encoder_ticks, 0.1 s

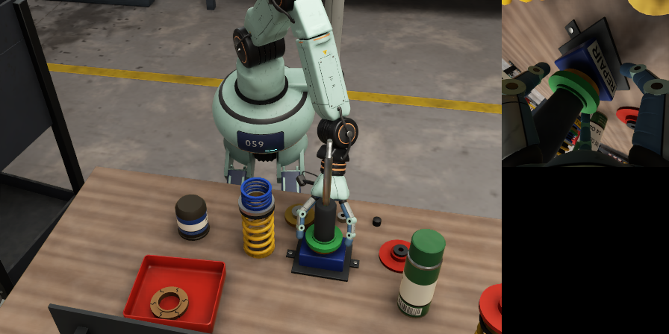R joints -30 28 119 -98 25 10, 467 190 73, 52 -9 -85, -29 92 -27, 114, tips 0 -65 147, 56 32 146, -56 33 147. Torso joints 166. Base. Camera 1410 129 1097, -75 -9 -65, -8 100 -4
1711,2367,3404,928,2327,2159,114,0,-65,147,56,32,146,-56,33,147,166,0,0,2048

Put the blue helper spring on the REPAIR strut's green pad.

1701,2349,3422,939,2332,2155,119,0,-68,147,59,34,146,-58,34,147,166,0,0,2048
